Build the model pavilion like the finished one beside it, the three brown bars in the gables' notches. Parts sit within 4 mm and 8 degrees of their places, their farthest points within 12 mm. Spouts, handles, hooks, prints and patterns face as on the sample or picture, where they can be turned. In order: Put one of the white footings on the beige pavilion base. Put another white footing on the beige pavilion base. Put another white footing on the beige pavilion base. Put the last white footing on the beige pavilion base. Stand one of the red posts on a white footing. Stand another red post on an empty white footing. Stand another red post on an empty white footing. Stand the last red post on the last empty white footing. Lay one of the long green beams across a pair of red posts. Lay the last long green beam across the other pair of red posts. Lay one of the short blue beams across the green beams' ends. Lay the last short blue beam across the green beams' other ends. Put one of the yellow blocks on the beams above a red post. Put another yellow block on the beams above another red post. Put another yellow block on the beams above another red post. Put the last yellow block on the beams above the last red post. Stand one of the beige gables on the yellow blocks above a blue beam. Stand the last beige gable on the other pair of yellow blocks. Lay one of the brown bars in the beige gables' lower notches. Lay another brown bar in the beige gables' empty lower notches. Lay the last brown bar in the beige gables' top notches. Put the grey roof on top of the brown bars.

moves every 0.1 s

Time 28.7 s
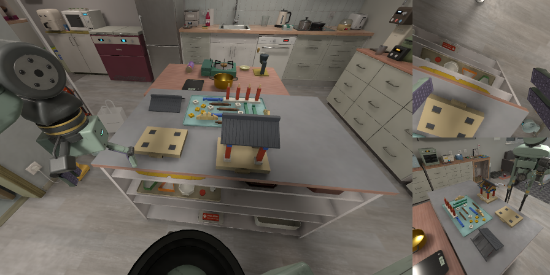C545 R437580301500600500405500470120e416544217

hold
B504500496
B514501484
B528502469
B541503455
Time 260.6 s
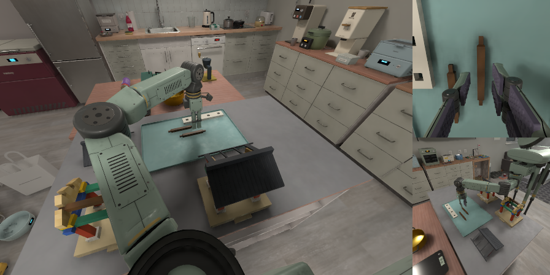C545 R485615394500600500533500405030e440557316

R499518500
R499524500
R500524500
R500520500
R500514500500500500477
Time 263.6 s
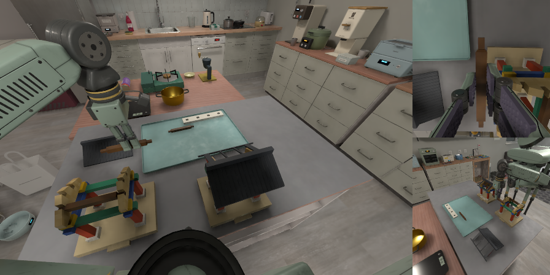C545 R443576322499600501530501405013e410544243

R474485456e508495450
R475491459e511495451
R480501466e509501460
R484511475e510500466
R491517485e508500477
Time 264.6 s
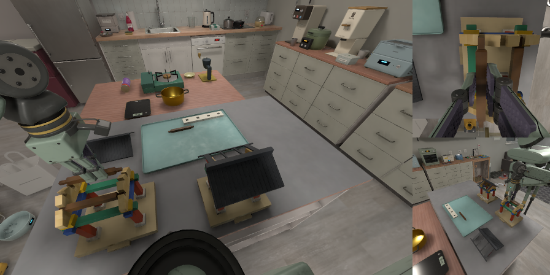C545 R430579301499600500529500404013e415546216

R500501501500501500500
R499504501
R499505500
R500505500
R500505500
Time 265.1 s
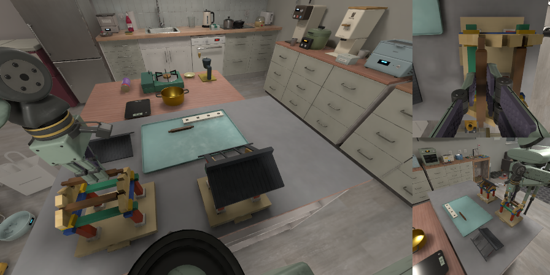C545 R430582301499600500528500404013e415547216

R500504500
R500503500
R500503499
R501503498
R501503499
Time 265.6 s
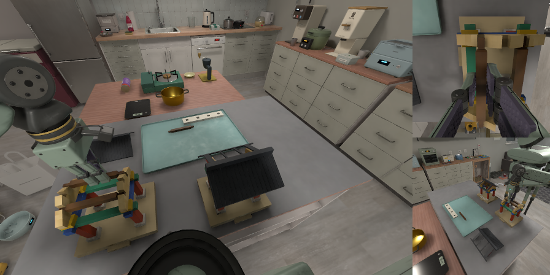C545 R430583301499600500528500404013e415548216

R500504500
R500505501
R500505501
R500504501
R500504500
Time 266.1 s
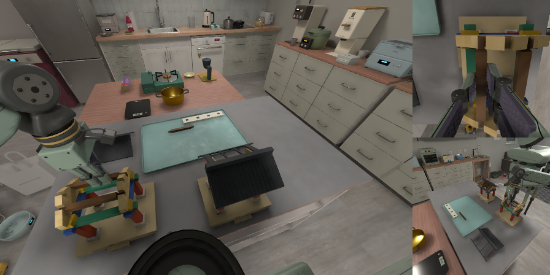C545 R430586301499600500528500404013e414549216

R500505500
R500504500
hold
hold
R500501500500500500512
hold
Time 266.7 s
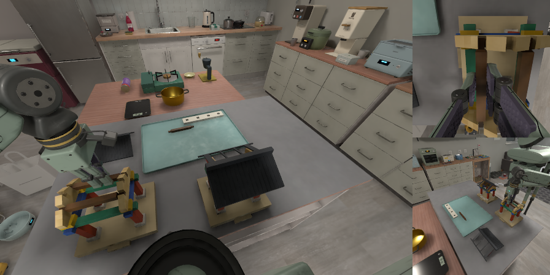C545 R430587301499600500528500404014e414550215

hold
hold
hold
hold
R500493500
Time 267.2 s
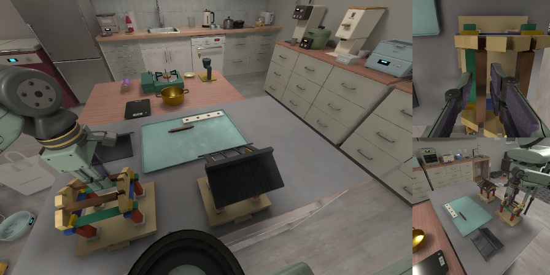C545 R430587301499600500528500404025e414550215

R500482500
R501472503
R503465509
R508468522e500481528
R514478537e493488545
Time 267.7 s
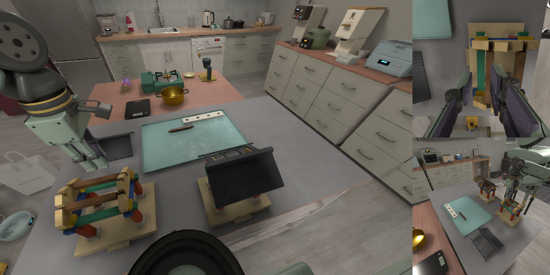C545 R433571308499600500529500404025e415542223

R518492547500499500505e489498556
R519503551e493498556
R519511551
R519514549e499502550
R519517548501499500500e501506550
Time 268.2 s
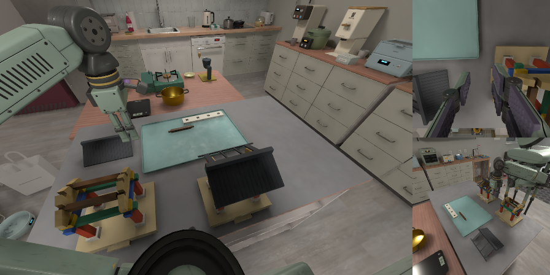C545 R442574332499600500529500404030e412540252

R519520549
R518521549
R517521547501499500500
R518523547
R518524547
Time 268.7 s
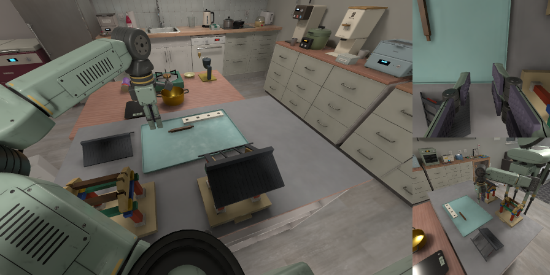C545 R453586361500600499531499405030e417543278

R518524547
R517525547501499500500
R517526546
R516526545
R516527545
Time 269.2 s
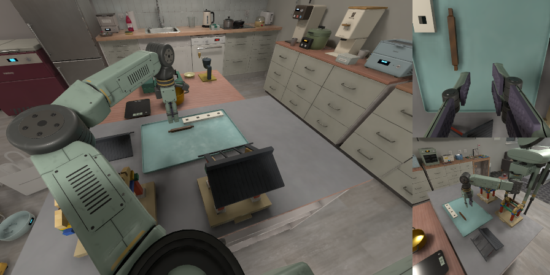C545 R462599386500600499532499405030e428550301

R515527543501499500500
R514527538e526512530
R511526530e521509522
R507523520
R503521512
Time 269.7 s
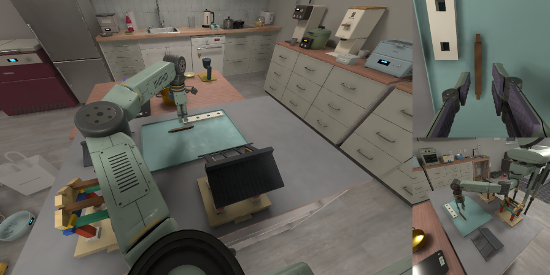C545 R469612402500600499533499406030e441557316

R501516505
R500508502
hold
hold
R499509500
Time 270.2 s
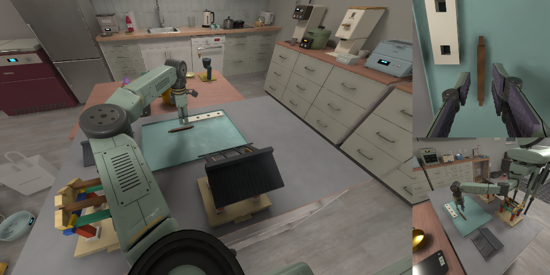C545 R469615403500600500533500406030e441559317

R499518500
R500523500
R500524500
R500520499
R500514500500500501477
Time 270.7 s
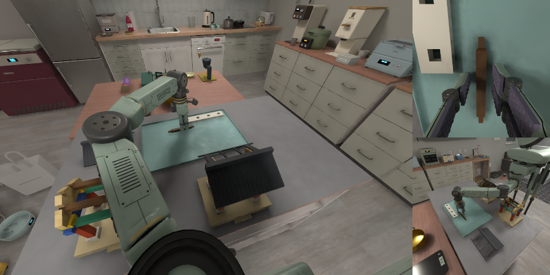C545 R469627403500600500533500406030e439564317

R500508500
R501504500
R500501500
hold
hold
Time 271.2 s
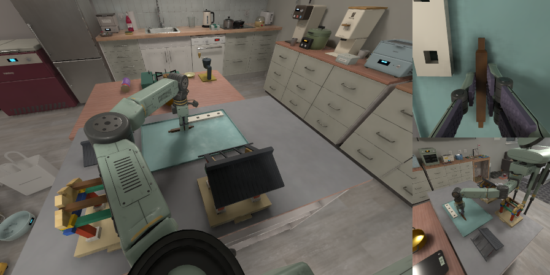C545 R469629403499600500533500406014e440565317

R499489498
R498478494
R495471484
R491470473
R487470464
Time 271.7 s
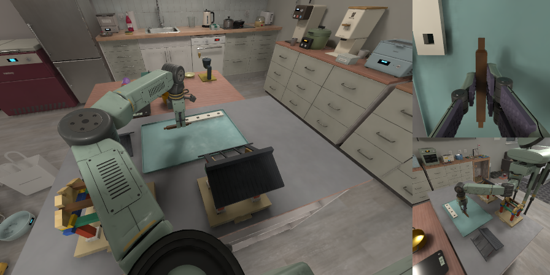C545 R466616394499600501533501406013e434558311

R486471458
R485471456499501500500
R484472455
R484473453
R484474453
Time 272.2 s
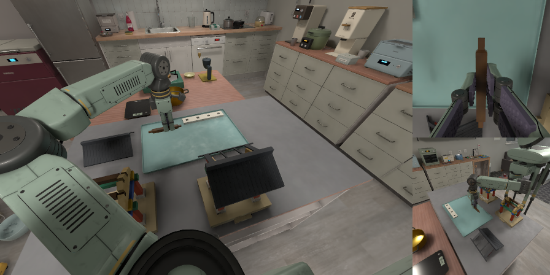C545 R458601370499600501532501405013e421548290

R485475454499501499500
R484475453
R483476452
R483477452
R484477452499501500500
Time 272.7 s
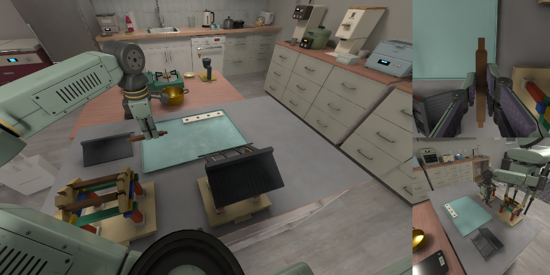C545 R449588345499600501531501405013e413542265

R484477452
R483479452
R483480451
R483481451
R483482450499501500500
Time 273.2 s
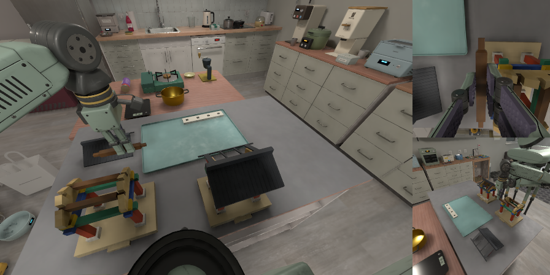C545 R440577318499600501530501405013e412542239

R483485450
R484489454e507507456
R486495459e513500457
R489501465e514499461
R492508477e509504473
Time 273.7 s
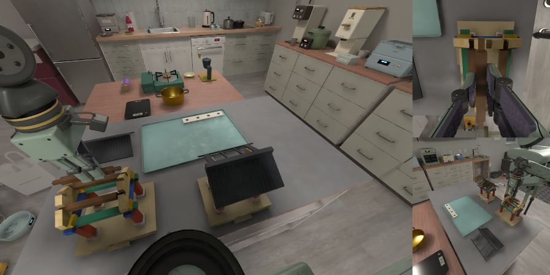C545 R433574296499600501529501404013e416545215

R495513488
R498510496
hold
R500500500
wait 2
R500504500500501500500e502498498
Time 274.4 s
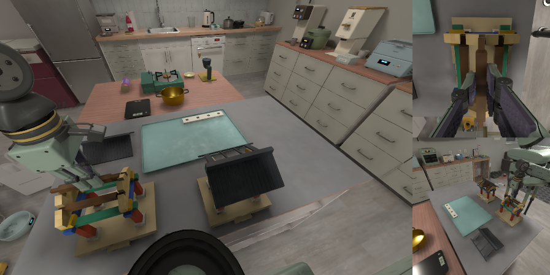C545 R432577294499600500529500404013e417547211

R500507500e504496495
R500505499e503497496
Re501499499
R500500500
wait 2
R500501500
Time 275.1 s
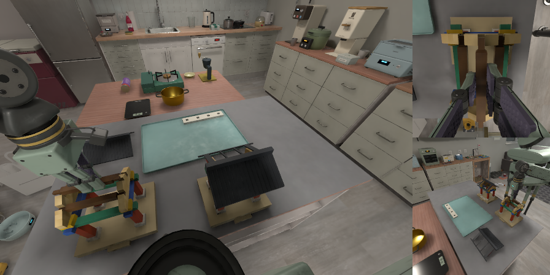C545 R432579294499600500528500404013e418546210

R500502500
R500503500
R500504500
R500505500
R500505500
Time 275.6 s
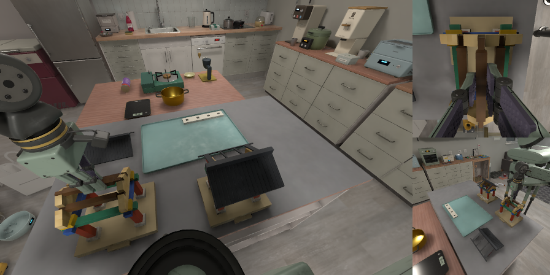C545 R432581294499600500528500404013e418547209

R500504500
R500504500
R500505500
R500505500
hold
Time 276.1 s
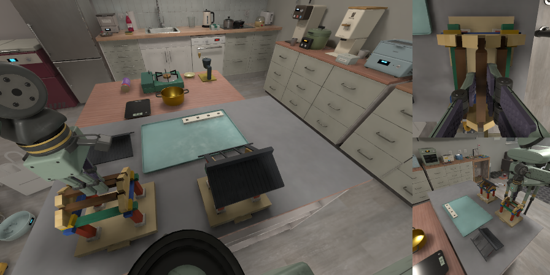C545 R432583294499600500528500404013e417548209

R500500500
hold
hold
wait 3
R500500500500500500512
hold
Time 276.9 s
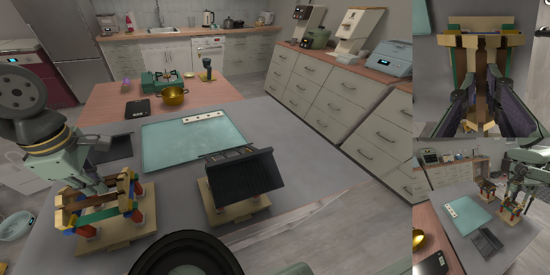C545 R432583294499600500528500404017e417548209

hold
hold
R500499500
R500491501
R500481501
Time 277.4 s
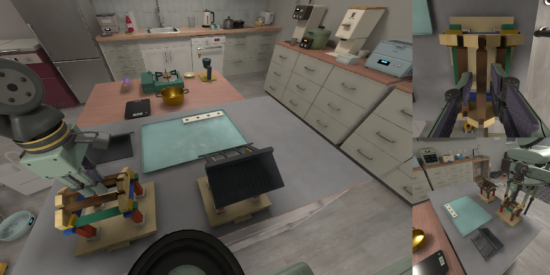C545 R432582294499600500528500404025e418547209

R495474508
R489473518
R481482530
R475494539500499500505e488497539
R472503544e486503542
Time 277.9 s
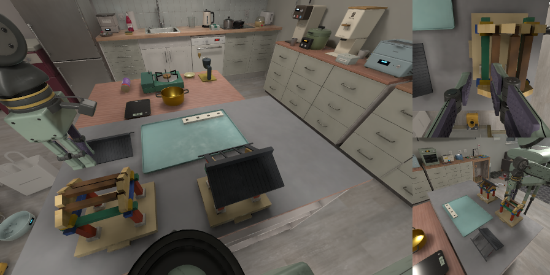C545 R425571306500600500529500404027e415542223

R471509545500499500500e489503542
R472512544
R471514545
R472516543
R473517543
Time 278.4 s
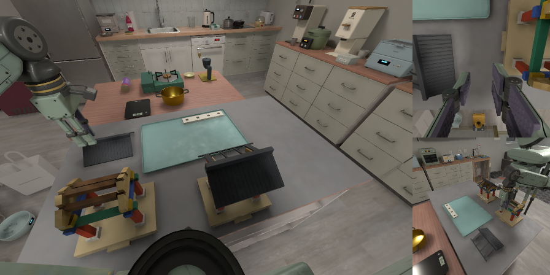C545 R409577330501600499530499404030e410544245

R473518543501499501500
R473519543
R472520543
R473521542
R475521540
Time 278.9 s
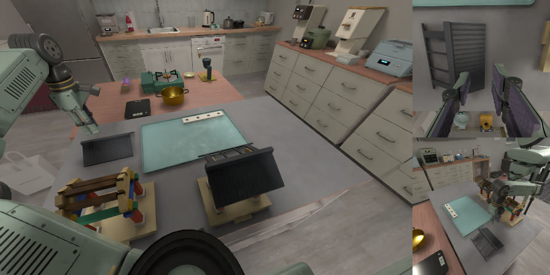C545 R393588356501600499530499405030e411550269

R476522538
R479523531500499501500
R483524525
R490523516501500501500
R495520508
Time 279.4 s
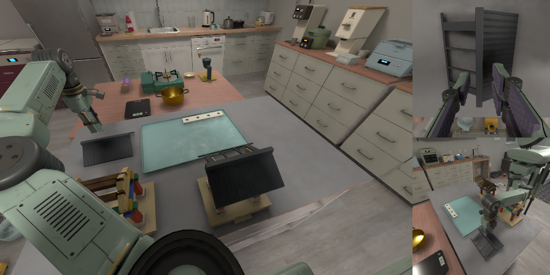C545 R385599369501600499531499405030e416556287

R498513502
hold
hold
hold
hold
Re502490500
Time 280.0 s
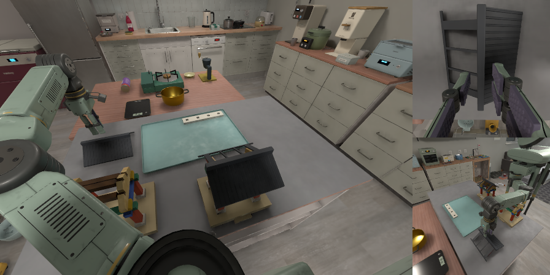C545 R384602369500600500531500405030e415558286

Re504483500
Re504484500
Re505484500
hold
hold
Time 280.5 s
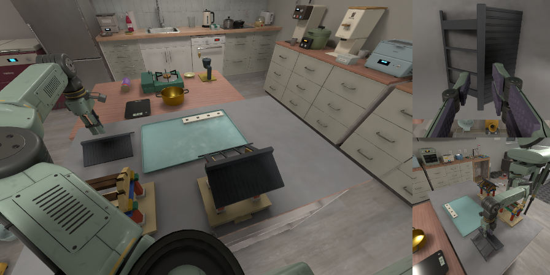C545 R384602369500600500531500405030e418550286

hold
R499510500
R499520500
R499527501500500499500
R500527500
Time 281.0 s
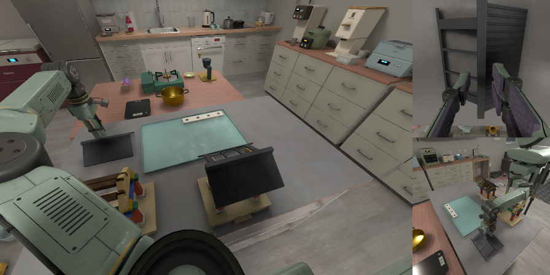C545 R384609370501600500531499405030e416554286

R500522500
R500516500500500500477
R500509500
R500504500
R500501499
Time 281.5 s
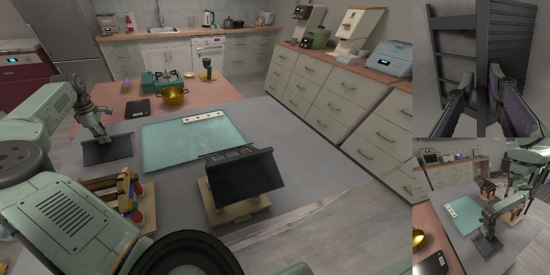C545 R384617370501600500531499405016e415557285

hold
hold
hold
R500489500
R499476499
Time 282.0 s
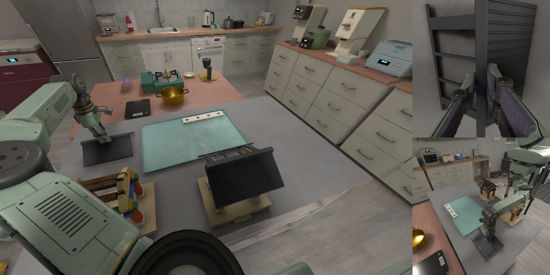C545 R384616369501600500531499405014e415557285

R498463496
R497457490500498500500
R494452482500493499500
R492451475500488499500
R492456471500484500500e502474479
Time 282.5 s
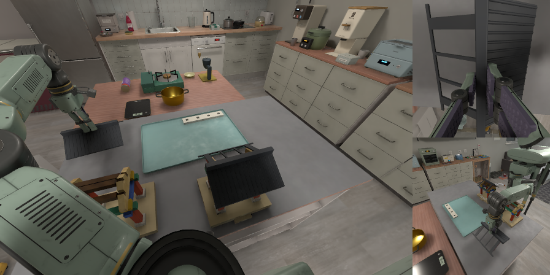C545 R382592362502600500540500408013e417546280

R492463469499481500500e503476476
R494471470499479500500
R495477473500479500500
R496481474500480499500e498492478
R497483476500480499500e497496480
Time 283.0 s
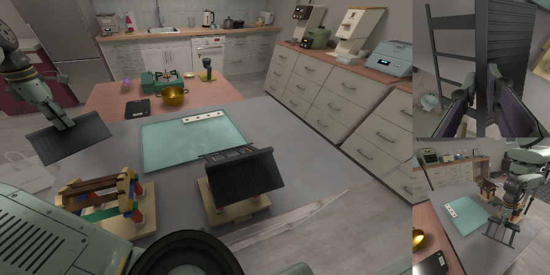C545 R379576347501600501571500430013e417536267

R498486477499479500500e497496480
R500487479499480500500e497499481
R501489479500480500500e498497481
R501491480500479499500e498499482
R502491482500480499500e495505484
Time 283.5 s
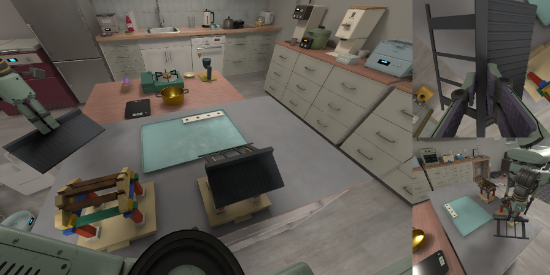C545 R379570336501600501591500459013e416534256

R502492483499480500500e494509485
R503494483499480500500e495507485
R504494483500480500500e496506485
R505494483500480499500e497506485
R505495484500480499500e496508487
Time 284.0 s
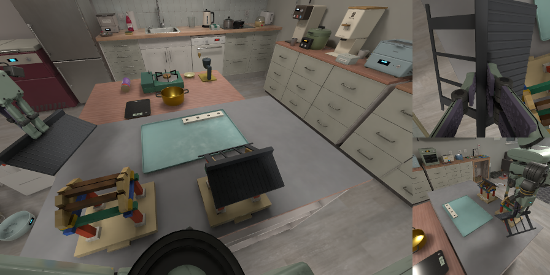C545 R381566325501600501600499500013e413538247

R506495486500480500500e496507487
R507496486500480500500e498504486
R507496486500480499500e500502487
R508497485500479499500e500502486
R509497486499479500500e500503487
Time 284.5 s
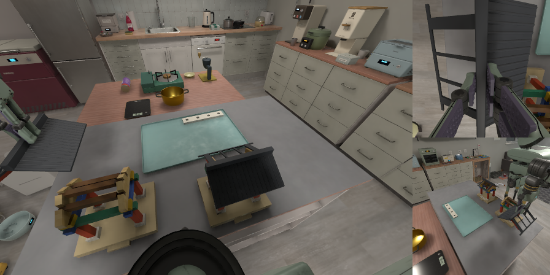C545 R384564317500600502593499538013e412541239

R509497487499480500500e501501487
R510498487500480499500e500503487
R511497487500479499500e500503487
R511498487500479500500e502500486
R512498489500480500500e502501487
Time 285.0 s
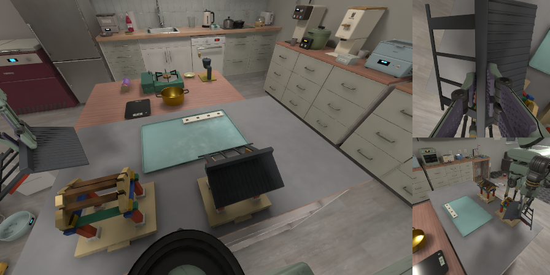C545 R390563310499600502571499570013e413542231

R513499489500480499500e502501488
R514499489500480499500e503500487
R515499489500480500500e503501488
R517500489500480500500e504500487
R518500489500479499500e504500487
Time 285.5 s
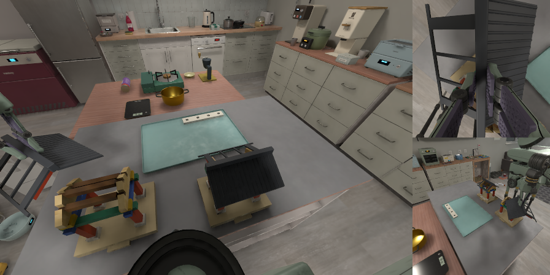C545 R398562304498600502540499592013e414542224

R518500489499480499500e503500488
R520501489499479499500e505497487
R521502490500480500500e505499487
R524502490500480500500e505500487
R526502491500480499500e504501489
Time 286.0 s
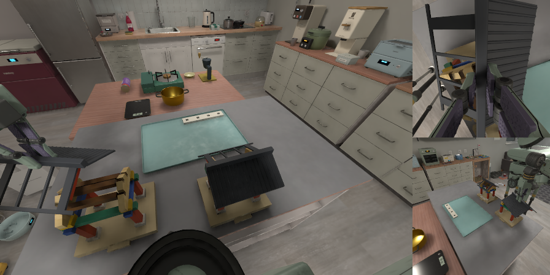C545 R409563299498600501502499600013e417542217

R530504491500479499500e503502490
R533506491500480499500e504501489
R532510492500486499500e505500488
R529515493500491499500
R520517496
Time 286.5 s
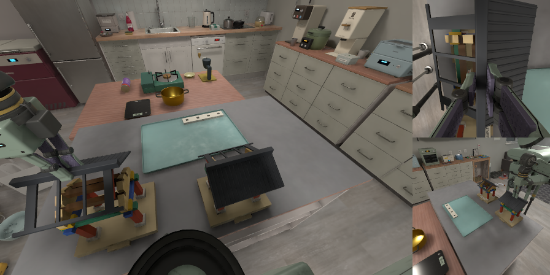C545 R426568294498600501472499596013e419542211

R511516498e505499492
R504510500500500500500e505496494
hold
hold
hold
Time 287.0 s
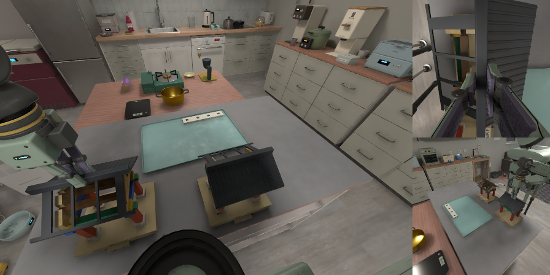C545 R429573294498600500471499596013e421541208

R500501500500500499500
R500504499499500499500
R500505500499500499500
R500504500
R500504500
